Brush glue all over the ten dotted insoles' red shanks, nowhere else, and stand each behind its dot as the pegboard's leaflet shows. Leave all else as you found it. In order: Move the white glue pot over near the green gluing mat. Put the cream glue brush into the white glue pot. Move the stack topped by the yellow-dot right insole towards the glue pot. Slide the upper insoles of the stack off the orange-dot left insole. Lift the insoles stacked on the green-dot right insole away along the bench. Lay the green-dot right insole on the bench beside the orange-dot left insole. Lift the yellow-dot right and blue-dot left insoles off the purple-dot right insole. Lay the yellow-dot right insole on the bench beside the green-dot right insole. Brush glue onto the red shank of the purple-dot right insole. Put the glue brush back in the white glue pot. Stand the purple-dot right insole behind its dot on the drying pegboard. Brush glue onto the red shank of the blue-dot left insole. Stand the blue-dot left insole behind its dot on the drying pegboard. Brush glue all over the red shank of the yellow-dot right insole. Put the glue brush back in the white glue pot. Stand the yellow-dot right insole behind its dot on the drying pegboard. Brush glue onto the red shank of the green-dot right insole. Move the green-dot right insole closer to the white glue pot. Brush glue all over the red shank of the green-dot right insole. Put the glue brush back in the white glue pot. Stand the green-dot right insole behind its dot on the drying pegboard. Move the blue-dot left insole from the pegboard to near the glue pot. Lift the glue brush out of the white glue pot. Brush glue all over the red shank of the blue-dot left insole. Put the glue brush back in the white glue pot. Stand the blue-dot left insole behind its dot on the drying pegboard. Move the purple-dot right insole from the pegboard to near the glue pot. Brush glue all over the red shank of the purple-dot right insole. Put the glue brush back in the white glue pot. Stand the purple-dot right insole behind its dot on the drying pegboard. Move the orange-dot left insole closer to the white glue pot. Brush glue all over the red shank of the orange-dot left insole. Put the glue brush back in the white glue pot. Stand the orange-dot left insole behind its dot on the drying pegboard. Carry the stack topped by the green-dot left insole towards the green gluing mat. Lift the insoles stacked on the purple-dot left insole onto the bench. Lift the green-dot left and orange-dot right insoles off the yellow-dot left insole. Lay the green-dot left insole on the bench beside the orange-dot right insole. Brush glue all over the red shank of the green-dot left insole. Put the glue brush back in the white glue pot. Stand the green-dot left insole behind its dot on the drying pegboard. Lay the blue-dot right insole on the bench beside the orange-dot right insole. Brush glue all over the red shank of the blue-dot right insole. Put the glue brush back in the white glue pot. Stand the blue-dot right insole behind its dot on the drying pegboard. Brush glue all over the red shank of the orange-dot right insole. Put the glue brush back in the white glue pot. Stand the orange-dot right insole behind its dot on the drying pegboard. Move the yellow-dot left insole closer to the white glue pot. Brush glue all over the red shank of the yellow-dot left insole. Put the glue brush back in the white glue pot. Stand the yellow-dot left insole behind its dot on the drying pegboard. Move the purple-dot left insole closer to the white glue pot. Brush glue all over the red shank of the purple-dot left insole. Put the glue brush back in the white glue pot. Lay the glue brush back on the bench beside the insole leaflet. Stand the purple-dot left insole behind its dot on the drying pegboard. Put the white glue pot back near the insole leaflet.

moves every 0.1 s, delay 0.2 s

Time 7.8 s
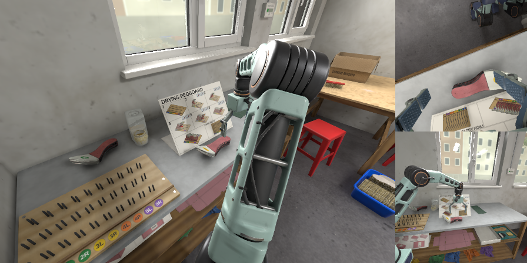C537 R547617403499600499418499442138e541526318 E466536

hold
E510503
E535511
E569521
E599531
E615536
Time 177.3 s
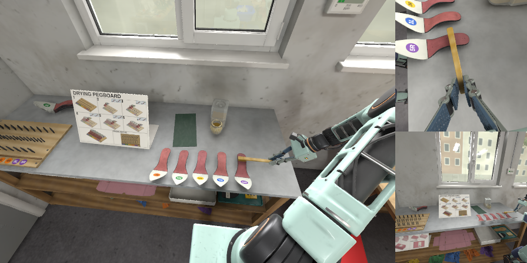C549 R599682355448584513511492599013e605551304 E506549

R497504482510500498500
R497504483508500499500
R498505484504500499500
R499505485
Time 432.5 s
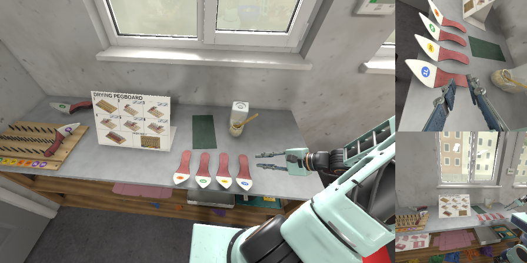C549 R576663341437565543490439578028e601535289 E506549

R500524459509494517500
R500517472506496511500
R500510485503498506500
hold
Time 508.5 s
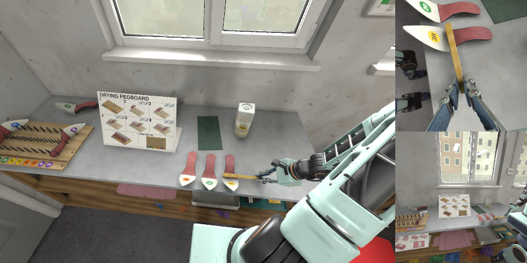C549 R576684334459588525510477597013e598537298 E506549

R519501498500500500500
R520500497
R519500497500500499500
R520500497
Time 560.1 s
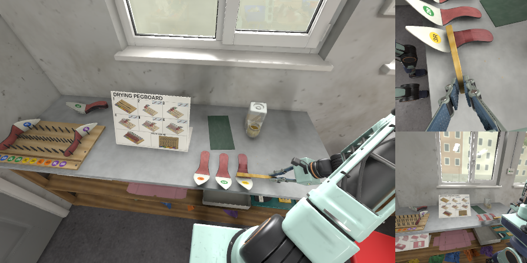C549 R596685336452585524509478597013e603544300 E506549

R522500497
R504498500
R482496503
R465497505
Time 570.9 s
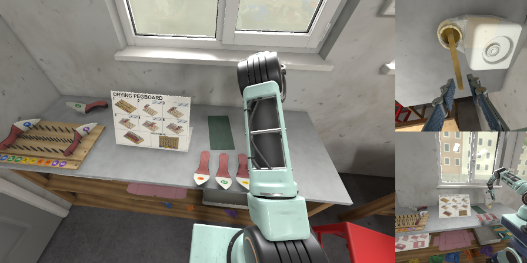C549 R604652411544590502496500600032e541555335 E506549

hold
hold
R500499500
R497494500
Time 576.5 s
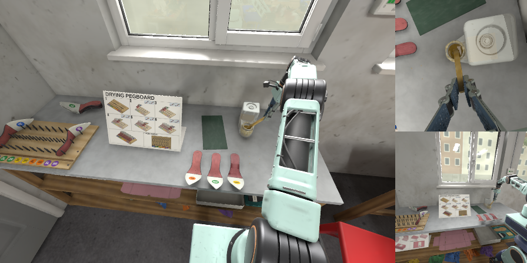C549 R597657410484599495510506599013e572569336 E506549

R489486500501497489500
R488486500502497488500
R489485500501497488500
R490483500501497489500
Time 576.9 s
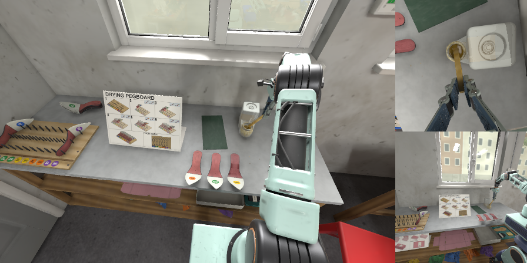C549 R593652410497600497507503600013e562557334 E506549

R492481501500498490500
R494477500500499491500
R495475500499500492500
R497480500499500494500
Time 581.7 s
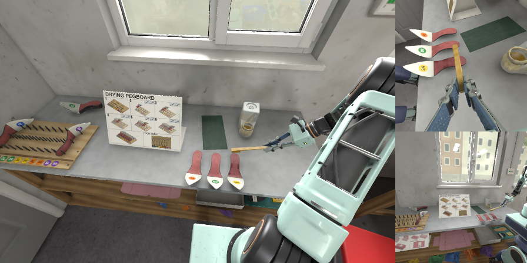C549 R588665362431572508510499599013e594549313 E506549

R501521485501500509500
R500510493500500503500
R500503498
hold
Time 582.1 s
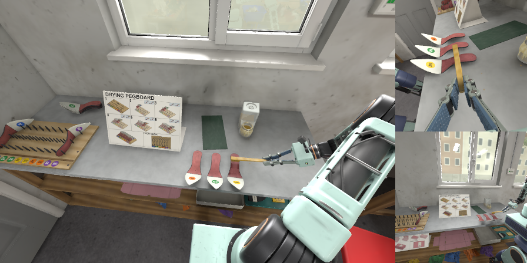C549 R589676353418556510511499599013e607567311 E506549

hold
R501502503497500501500
R502503508494500501500
R503505514491499501500
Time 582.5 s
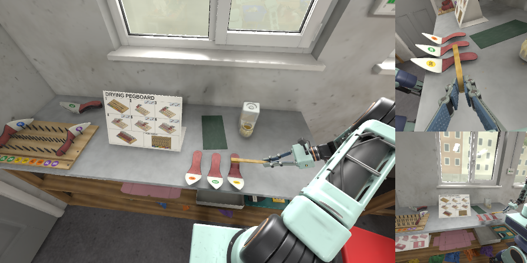C549 R589678351417555510511500599013e608568311 E506549

R503506516489499501500
R502506514491500501500
R502505510494501501500
R501507505497501500500
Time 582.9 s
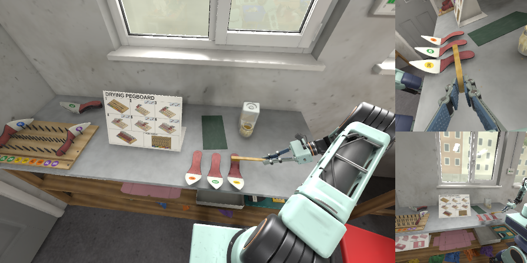C549 R590679356416555503510511599013e606576316 E506549

R500511502499500500500
R500510502499500500500
R501507505
R502504511499500499500
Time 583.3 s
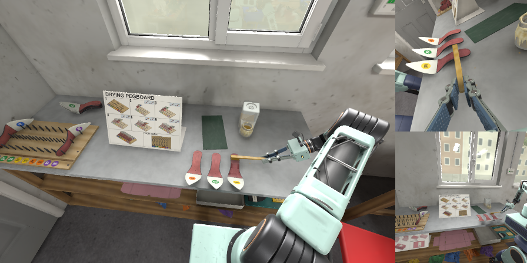C549 R591683359416554498510519598013e605582319 E506549

R502504516498500499500
R502503517498500499500
R502503517500500498500
R502502517502500498500
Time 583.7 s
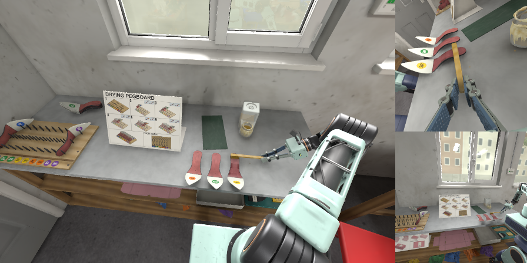C549 R591686364416555496510522597013e604588320 E506549

R501501515503500498500
R500497501
R499493484500501501500
R497492471
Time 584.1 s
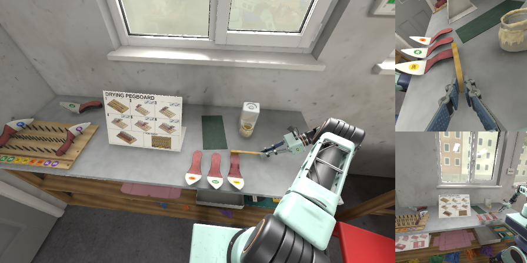C549 R592687370418556496510520597013e602593322 E506549

R496495467501500501500
R497499481500499500500
R500503500
R502505513497499500500
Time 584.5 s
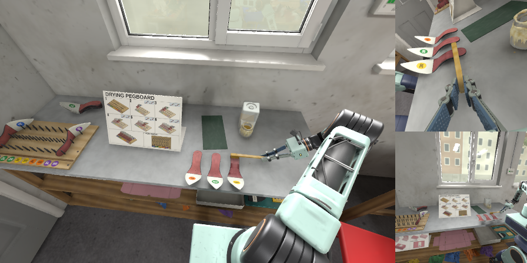C549 R591684361417556499511519598013e605581319 E506549

R502505517
R502504517499500499500
R502503517500500498500
R502502517501500498500
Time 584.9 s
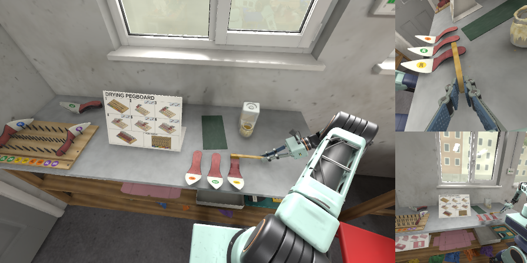C549 R591686364417556496510522597013e603586321 E506549

R502501515503500498500
R500497501
R499493485500501501500
R497492471500501501500
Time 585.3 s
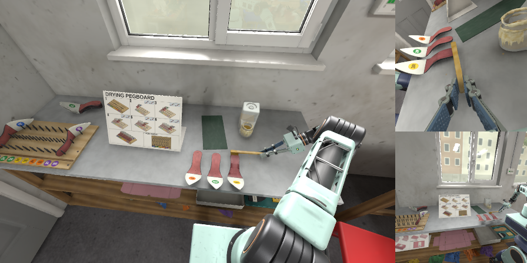C549 R592687370419558496510521597013e602591322 E506549

R495495467
R497499481
R500503499499499500500
R502505512498499500500
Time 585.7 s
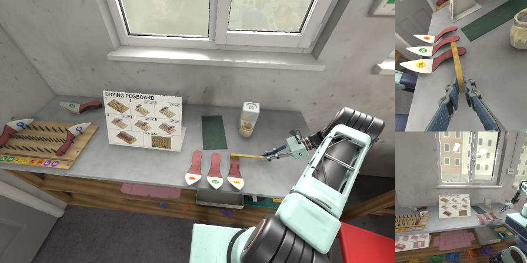C549 R591684361419558498511519598013e604580319 E506549

R502505517497499500500
R502504518
R502503517500500499500
R502502517502501498500
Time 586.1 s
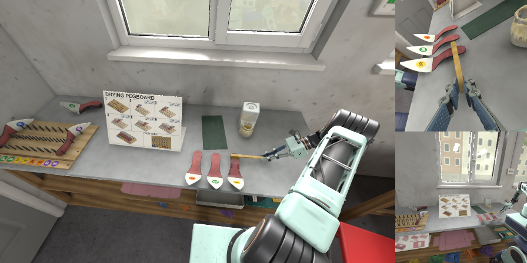C549 R591685364419558495510522597013e603585321 E506549

R502501515503500497500
R501497501502500499500
R499493485501501501500
R497492471
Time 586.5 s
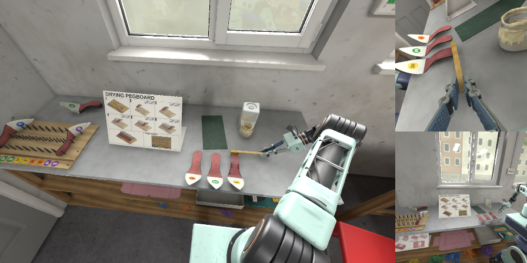C549 R592686371420560496510520597013e601590323 E506549

R495494467
R497499481
R501504500499499500500
R502505512498499500500
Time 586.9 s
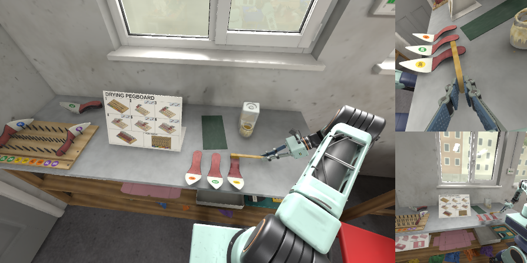C549 R591684361420560498511519598013e603579320 E506549

R502505517497499500500
R502504518
R502504517500500499500
R502502517502501498500
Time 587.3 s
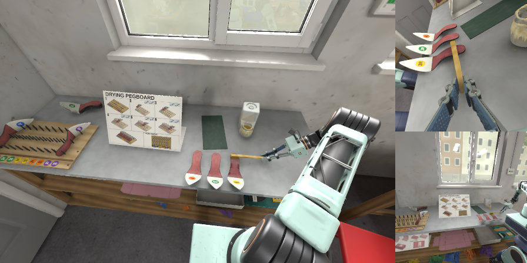C549 R592685364420560495510522597013e602584321 E506549

R501500514503500498500
R500496501502500499500
R499493485
R497492471500501501500
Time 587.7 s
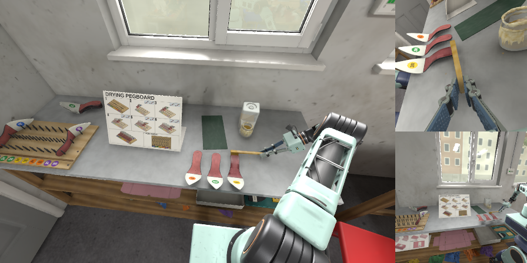C549 R592686371421561495510520598013e601589323 E506549

R496495467500500501500
R497499482
R500503501499499500500
R502505513498499500500
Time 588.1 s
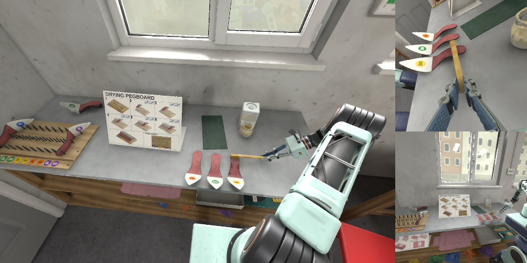C549 R591684361421561497511519598013e603578320 E506549

R502505517497500499500
R502504517
R502504516500500499500
R503503518502500499500
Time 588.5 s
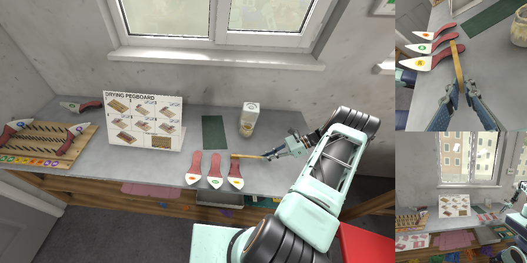C549 R591685364421561494510522597013e602582322 E506549

R501501515503500498500
R499493494504500498500
R496486470507501500500e503455489
R495488455512501500500e508448479
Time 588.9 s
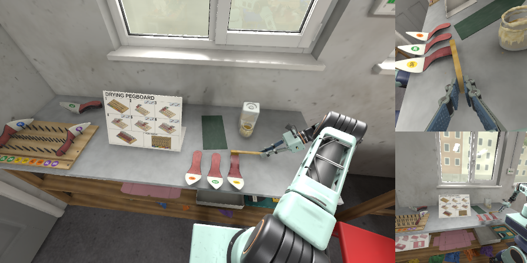C549 R592687371422563495510520597013e600587323 E506549

R494494454515500499500
R496497470510499499500
R499499489
hold
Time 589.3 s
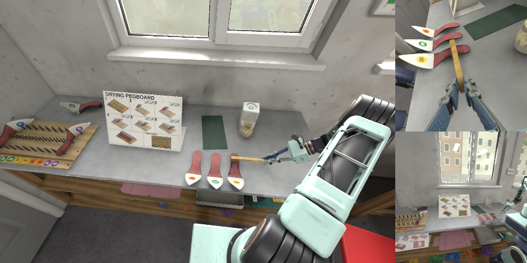C549 R590682355423564507512503599013e604567315 E506549

hold
hold
hold
hold
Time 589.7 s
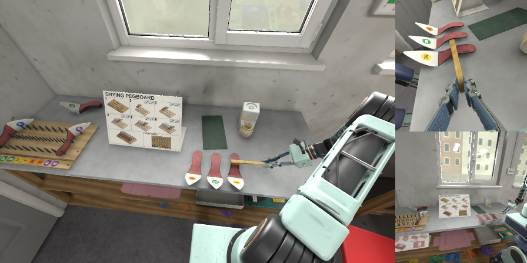C549 R590682352423564508511501599013e605566314 E506549

R499500500
hold
hold
hold
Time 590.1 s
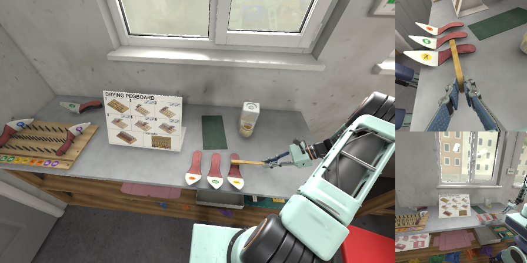C549 R590682352423564508511501599013e605566314 E506549

R503501518492500501500
R506503536485500502500
R507508538485499502500
R505510531490500501500
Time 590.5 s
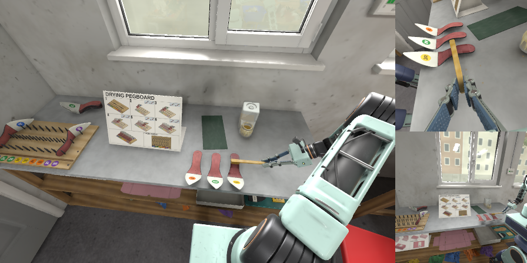C549 R591682356423564505511505599013e604568316 E506549

R491507517495501500500
R477504507
R481502501
R497501500
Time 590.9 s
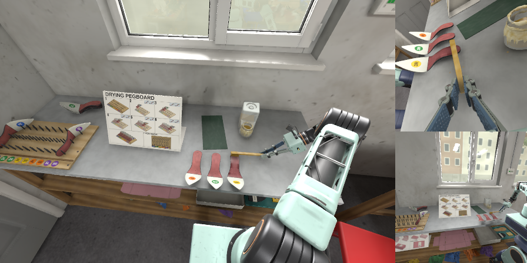C549 R590685368422562493509522597013e599584324 E506549

R514501499500500500500
R524501497
R528500496
R526500496500500499500
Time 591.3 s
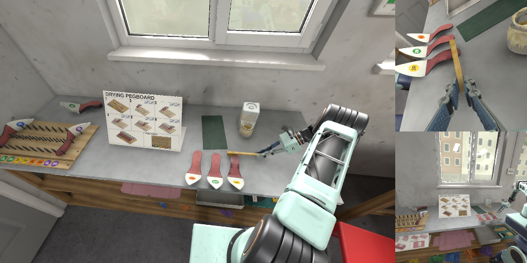C549 R587686368422563494510522597013e599583324 E506549

R505498499
R481497503
R469498505
R471500504
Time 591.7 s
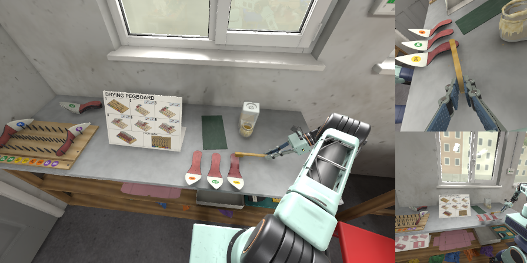C549 R597686367423563494510522597013e602587322 E506549

R484502502
R499502500
R513501498500500500500
R524500496500500499500
